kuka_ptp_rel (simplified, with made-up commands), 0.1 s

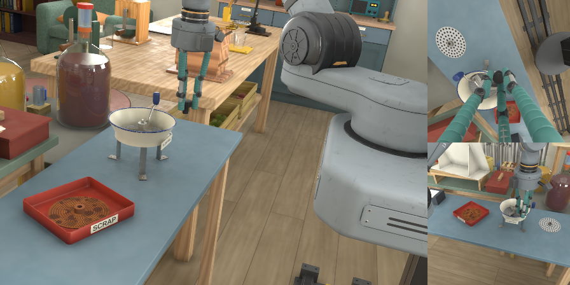R joints 26 15 39 97 -14 52 -159, 499 -328 171, 0 0 -100, -97 -26 0, 26. Torso joints 681. Camera 168 738 550, 21 -90 -39, -95 -28 12

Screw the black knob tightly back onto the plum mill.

PTP_REL {A1 -0.65, A2 -2.10, A3 1.84, A4 -4.34, A5 -1.15, A6 3.28, A7 -0.91}
GRIP(16.1)
